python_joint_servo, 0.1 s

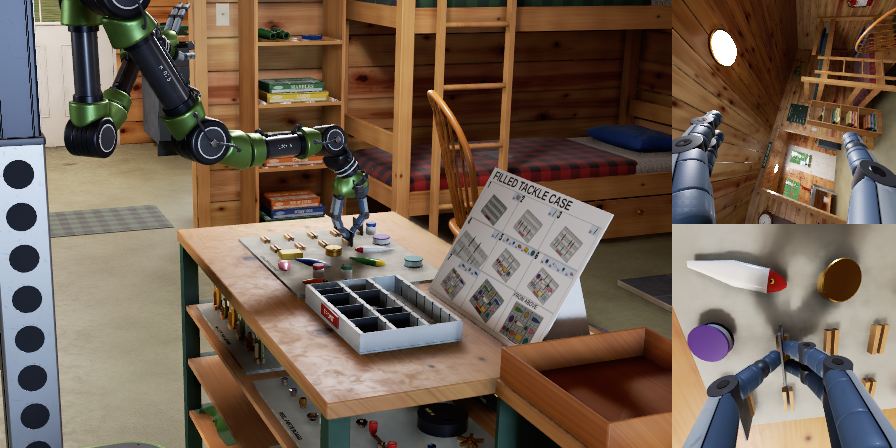R joints -16 24 66 -12 -55 -160, 651 -70 43, -5 0 -100, -100 -1 5, 0, tips 0 -10 146, 12 7 148, -12 7 147. L joints 48 -6 143 0 -70 0, 410 588 478, 64 71 29, 19 22 -96, 126, tips 0 75 145, 12 -74 147, -12 -74 147. Torso joints 732. Base. Camera -250 -2331 718, 35 90 -26, 93 -36 1
right.servo_j([-0.287, 0.427, 1.146, -0.209, -0.957, -2.795])
right.gripper.move(0.000)
right.move_thumb(0.000, -0.010, 0.146)
right.move_index(0.012, 0.007, 0.148)
right.move_middle(-0.012, 0.007, 0.147)
left.servo_j([0.844, -0.112, 2.502, 0.007, -1.219, -0.006])
left.gripper.move(0.126)
left.move_thumb(0.000, 0.075, 0.145)
left.move_index(0.012, -0.074, 0.147)
left.move_middle(-0.012, -0.074, 0.147)
torso.move(0.732)
base.move(0.000, 0.000, 0.000)

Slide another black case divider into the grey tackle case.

right.servo_j([-0.287, 0.421, 1.195, -0.203, -1.000, -2.805])
right.move_thumb(0.000, 0.004, 0.138)
right.move_index(0.012, -0.007, 0.140)
right.move_middle(-0.012, -0.005, 0.141)
